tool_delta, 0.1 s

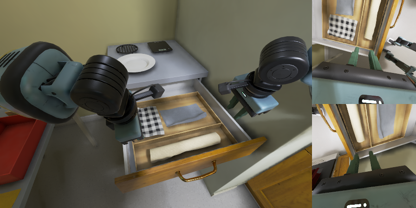R 268 319 290, 8 97 24, -26 -21 94, 30. L -51 319 213, 15 96 25, 24 20 -95, 30. Base. Head 0 45. Camera 1337, 0 70 71, 100 0 0

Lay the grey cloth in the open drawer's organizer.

done
